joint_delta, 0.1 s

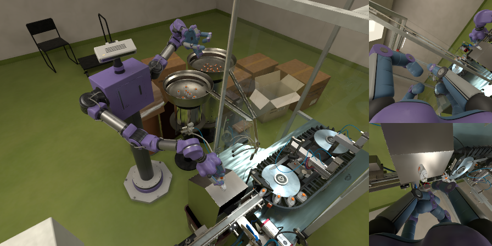R joints 61 -14 58 38 -102 8, 868 -27 113, 52 32 -80, 64 47 61, 0, tips 0 19 153, 18 -1 181, 0 -21 110, -25 0 181. L joints 56 109 135 107 -52 132, 451 294 587, 96 -27 -7, -28 -93 -25, 15, tips 0 0 179, 34 0 132, 0 -34 132, -34 0 132. Camera 1121 -562 1089, -49 51 -71, 73 68 -2

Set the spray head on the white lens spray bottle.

R469498541473488542500t500504496i498500499m500497500r501500499 L524418482543413517500t500499500i500500500m500500501r500500500
